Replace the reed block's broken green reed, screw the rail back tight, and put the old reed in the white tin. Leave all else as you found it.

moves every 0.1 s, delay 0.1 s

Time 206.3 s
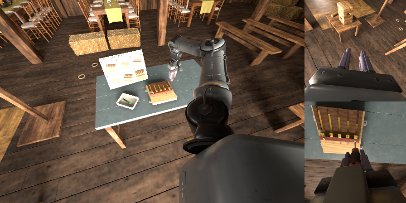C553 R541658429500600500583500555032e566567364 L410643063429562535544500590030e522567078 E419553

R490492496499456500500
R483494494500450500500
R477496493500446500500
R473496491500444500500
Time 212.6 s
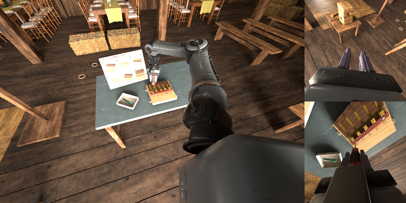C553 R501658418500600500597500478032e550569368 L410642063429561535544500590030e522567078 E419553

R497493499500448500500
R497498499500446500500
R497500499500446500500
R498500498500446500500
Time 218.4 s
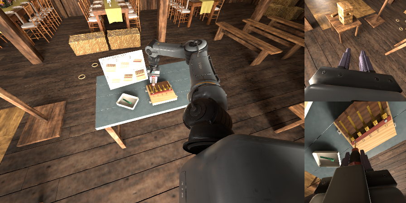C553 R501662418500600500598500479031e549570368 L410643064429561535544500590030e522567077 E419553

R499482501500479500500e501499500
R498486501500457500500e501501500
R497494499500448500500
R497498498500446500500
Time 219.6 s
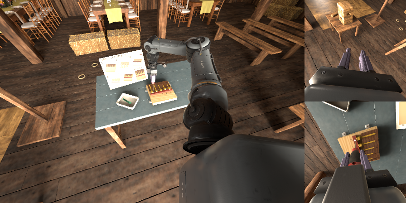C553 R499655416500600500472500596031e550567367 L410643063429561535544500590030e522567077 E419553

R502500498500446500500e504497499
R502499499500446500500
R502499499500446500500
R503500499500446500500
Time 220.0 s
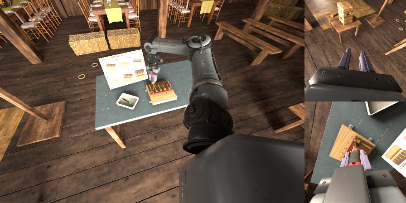C553 R500655415500600500410500544031e551565367 L410642063429561535544500590030e522567078 E419553

R503500500500445501500
R503500501501445501500
R502500501501446500500e500497500
R502500501500446500500
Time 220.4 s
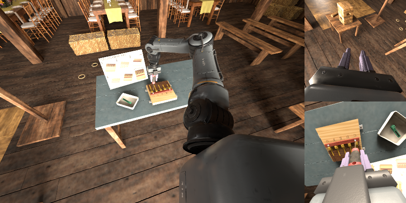C553 R501655415500600500407500463031e552562367 L410642064429562535544500590030e522567077 E419553

R502500502500446500500
R502500503501448500500
R501499502500456500500
R501499501500468500500
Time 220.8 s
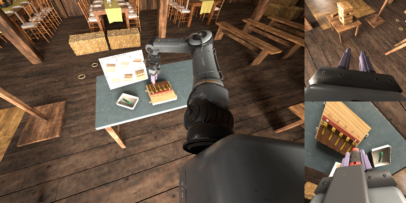C553 R502656416500600500461500408031e551561367 L410643063429561535544500590030e522567077 E419553

R500499501500483500500
R500500501500494500500
hold
hold
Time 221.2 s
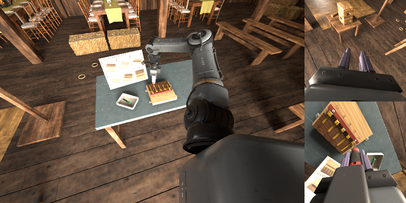C553 R502655417500600500483500401031e550560367 L410643064429561535544500590030e522567077 E419553

hold
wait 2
R500510499500501500500
R500519499500502500500
R500518499500502500500
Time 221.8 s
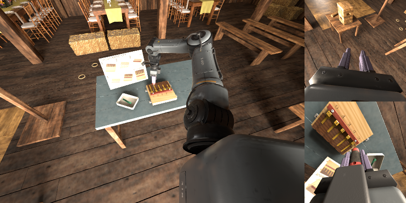C553 R502659416500600500482500402031e550561367 L410643064429561535544500590030e522567077 E419553

R500511500500506500500
R500506499500525500500
R499505497500546500500
R498505497500555500500
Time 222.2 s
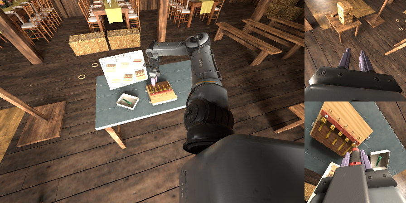C553 R502662416500600499456499410032e550564367 L410643064429561535544500590030e522567077 E419553

R498505497500556499500
R497505498500557500500
R497505498501557500500
R497505499501557500500
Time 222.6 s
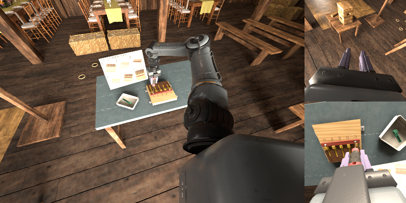C553 R501662415500600499403500474032e550565367 L410643064429561535544500590030e522567077 E419553

R497505499500557500500
R497505500500557500500
R497505500500557500500
R498505501500558500500
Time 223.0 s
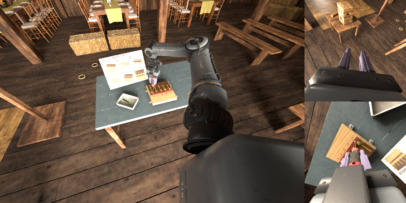C553 R500662415500600500418500557031e550567367 L410643064429561535544500590030e522567077 E419553

R498505502500557500500
R499505502500557500500
R499505502500557500500
R500505502500557500500
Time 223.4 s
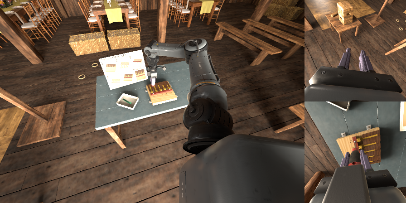C553 R499662417500600500490500600031e549569368 L410643064429561535544500590030e522567077 E419553

R500505502500557500500
R501505501501557500500
R501505501501557500500
R502505501500557500500
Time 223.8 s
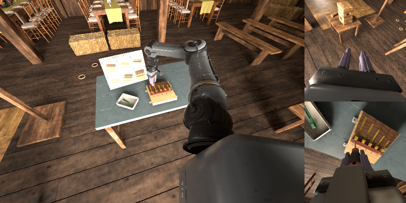C553 R500662418500600500570500572031e548570368 L410643064429561535544500590030e522567077 E419553

R502505501500557500500
R503505500500557500500
R503504499501553500500
R501495499501533500500
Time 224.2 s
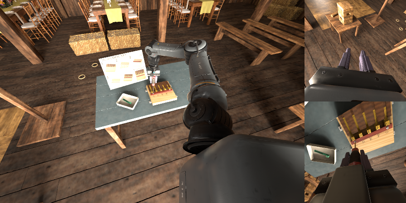C553 R501662418500600499600500494031e549570368 L410643064429561535544500590030e522567077 E419553

R500485499500508500500
R499482501500479500500e501499500
R498487501500457500500e500501500
R497494499500448500500e499503501
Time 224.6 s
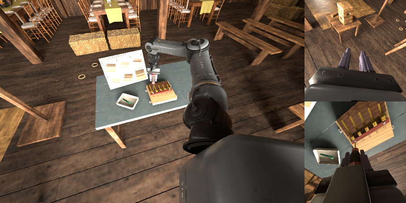C553 R501656418500600500600500499031e550569367 L410643064429561535544500590030e522567077 E419553

R498498499500446500500e498502500
R497499498500446500500
R498500498500446500500
R498500498501446500500
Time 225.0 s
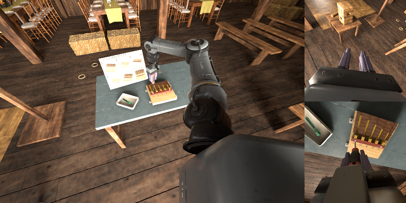C553 R500656417500600500568500573031e550569368 L410643063429561535544500590030e522567077 E419553

R499500497501446500500
R500500497500446500500
R500500498500446500500
R500500498500446500500
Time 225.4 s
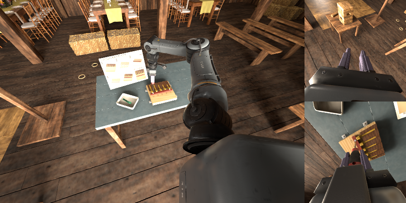C553 R499656416500600500493500600031e550568368 L410643063429561535544500590030e522567077 E419553

R501500497500446500500
R502500498500446500500
R503499498500446500500
R503499499500446500500
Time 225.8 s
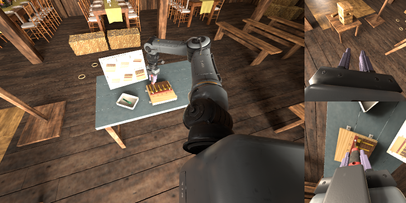C553 R500656415500600500421500562031e551566367 L410643063429561535544500590030e522567077 E419553

R502500500500445501500
R502500500500445501500
R503499500501446500500
R503500501501446500500
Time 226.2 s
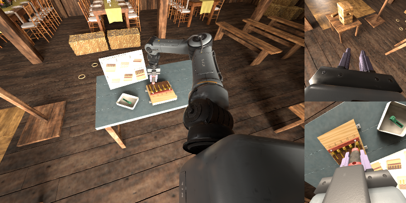C553 R501656415500600500401500483031e551564367 L410643063429561535544500590030e522567077 E419553

R502500502500446500500
R502500502500446500500
R502499502500448500500e498497500
R501499502500456500500
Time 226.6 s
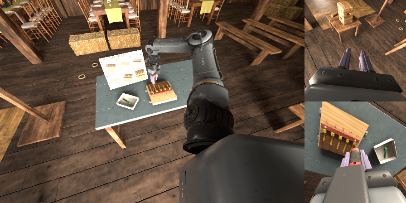C553 R502656416500600500446500416031e551561367 L410643063429561535544500590030e522567077 E419553

R500500502500468500500
R501500501500483500500
R500500500500494501500
hold
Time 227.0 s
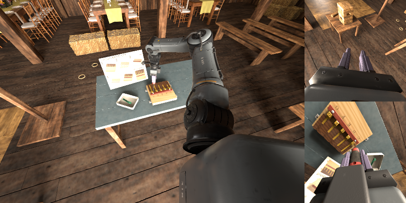C553 R502656416500600500483500401031e550560367 L410643063429561535544500590030e522567077 E419553

R500500500500500500500
hold
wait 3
R500510500500501500500
R500519500500502500500
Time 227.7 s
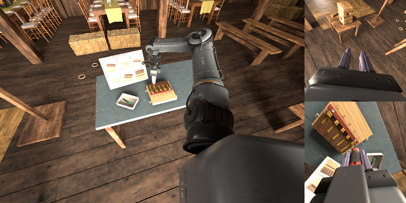C553 R502656416500600500483500401031e550560366 L410643064429561535544500590030e522567077 E419553

R500518500500502500500
R500511501500506500500
R500506499500525500500
R499505497500546499500
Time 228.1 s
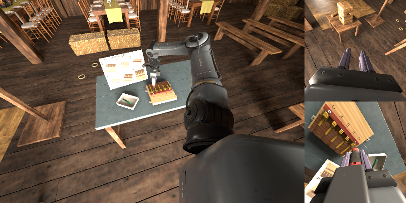C553 R502662416500600499473499404032e549563367 L410643064429561535544500590030e522567077 E419553

R498505497501555499500
R498505497501557499500
R498505498500557500500
R498505498500557500500
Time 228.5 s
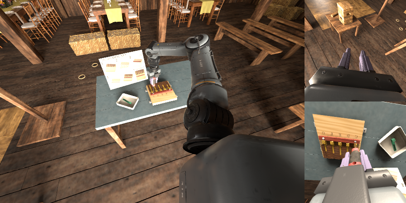C553 R501662415500600500411500455031e550565367 L410643064429561535544500590030e522567077 E419553

R497505499501557500500
R497505499501557499500
R497505500500557500500
R498505501500557500500
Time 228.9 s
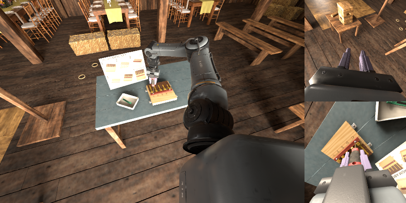C553 R500662415500600500408500538031e550567367 L410643064429561535544500590030e522567077 E419553

R498505501500557500500
R498505502501557500500
R499505502500557500500
R500505502500557500500
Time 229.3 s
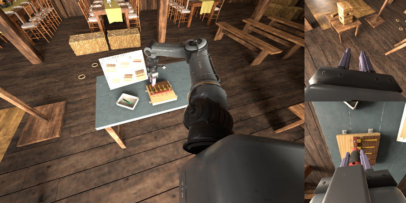C553 R499662416500600500469500595031e549569368 L410643064429561535544500590030e522567077 E419553

R500505502501557500500
R501505502501557500500
R501505502500557500500
R502505502500557500500
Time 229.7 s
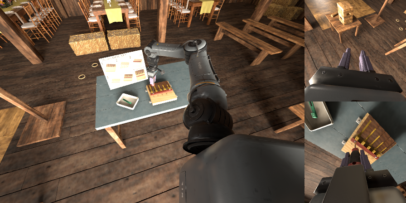C553 R500662417500600500553501585031e548570368 L410643064429561535544500590030e522567077 E419553

R502505501501557499500
R502505501501557499500
R503505500501557500500
R503504500501553500500
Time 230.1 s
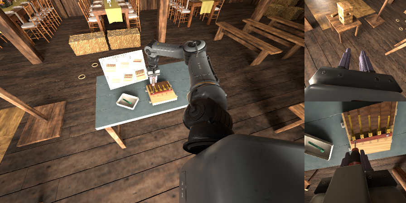C553 R500662418500600499599500515031e548571368 L410643064429561535544500590030e522567077 E419553

R502495499501533500500
R501485500501508500500
R499482501500479500500
R498487501500457500500e499504501
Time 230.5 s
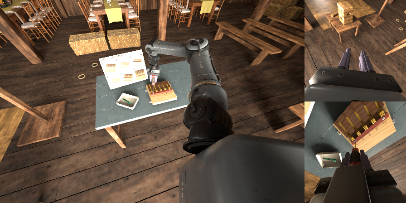C553 R501658418500600501598500482031e550568368 L410643063429561535544500590030e522567078 E419553

R497494499500448500500e499504500
R497498498500446500500
R498500498500446499500
R498500499500446500500
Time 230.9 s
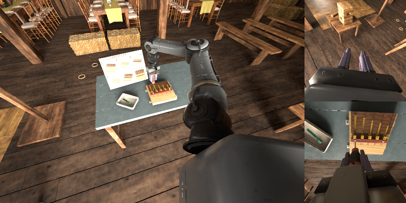C553 R500656418500600500582500557031e550569368 L410643063429562535544500590030e522567077 E419553

R498500498500446500500
R499500497500446500500
R500500497500446500500
R500499498500446500500
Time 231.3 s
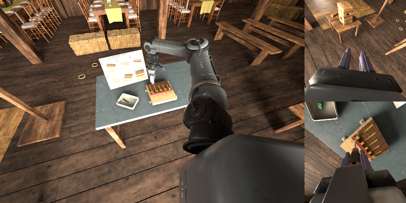C553 R499656417500600500513500599031e549569368 L410643063429561535544500590030e522567077 E419553

R500499498500446500500
R501500497500445500500
R502500498500445500500
R502500498500446500500
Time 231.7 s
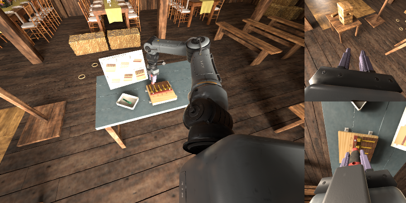C553 R500656416500600500435500576031e550567367 L410643063429561535544500590030e522567077 E419553

R502500499500446501500
R503500499500446501500
R503500500500446500500
R503499501500446500500
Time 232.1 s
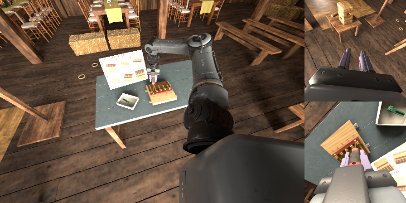C553 R501656415500600500400500504031e551564367 L410643063429561535544500590030e522567077 E419553

R502499501500446500500
R502500501500446500500
R502500502500446500500
R502499503500448501500
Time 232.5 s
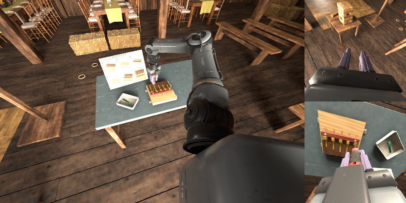C553 R502656415500600500430500429031e550561367 L410643063429561535544500590030e522567077 E419553

R502499502500456501500e501496499
R501500502500467500500
R500500501500482500500
hold
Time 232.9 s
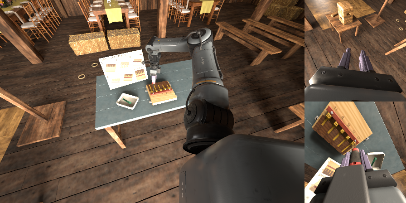C553 R502656416500600500482500402031e550559367 L410643063429562535544500590030e522567077 E419553

hold
hold
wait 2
R500510500
R500520500501502500500
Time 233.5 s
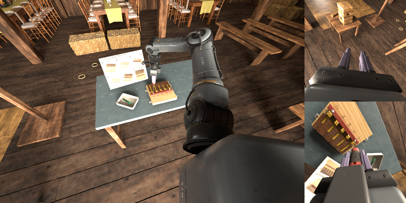C553 R502656416500600500483500401031e550559366 L410643063429561535544500590030e522567077 E419553

R500519499
R499512500500506500500
R499506500499526500500
R499506498500546500500
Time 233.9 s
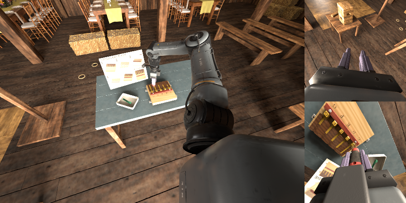C553 R502662416500600500478500402032e549563367 L410643064429561535544500590030e522567077 E419553

R499506497501555499500
R498506497501557499500
R498506498501557500500
R498506498501557500500
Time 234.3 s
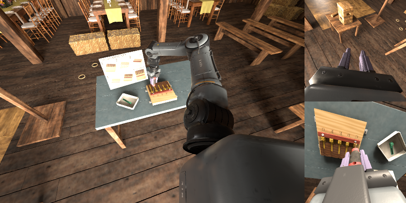C553 R501662416500600499416500445032e549565367 L410643064429561535544500590030e522567077 E419553

R497506499501557500500
R497506499500557499500
R497506500500557500500
R498506500501557500500
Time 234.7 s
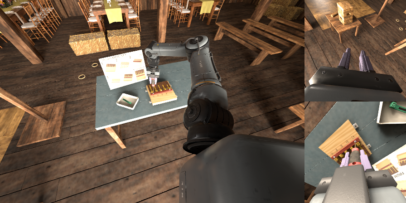C553 R500662415500600500404500528032e549567367 L410643064429561535544500590030e522567077 E419553

R498506501501557500500
R498506501500557500500
R499506502500557500500
R499506502501557500500
